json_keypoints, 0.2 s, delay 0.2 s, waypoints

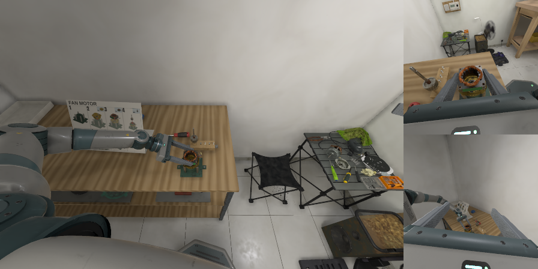R 442 -311 1435, 35 93 -7, 89 -36 -27, 128. L 530 192 964, 23 -81 -54, -96 -27 0, 73. Base. Head 16 49. Camera 130 21 1645, 62 17 -76, 27 -96 0
{"right": {"points": [400.2, -422.8, 1443.4, 376.1, -284.4, 1454.9, 508.5, -337.2, 1415.1]}, "left": {"points": [502.6, 289.3, 1028.8, 485.3, 179.8, 963.6, 574.4, 204.7, 963.9]}, "base": [0.0, 0.0, 0.000], "head": [0.271, 0.863]}

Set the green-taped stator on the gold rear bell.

{"right": {"points": [399.8, -423.5, 1443.4, 375.7, -285.0, 1454.8, 508.1, -337.8, 1415.2]}, "left": {"points": [504.0, 288.3, 1028.1, 491.5, 180.3, 962.7, 570.9, 202.4, 962.9]}, "base": [0.2, -0.3, 0.000], "head": [0.272, 0.863]}
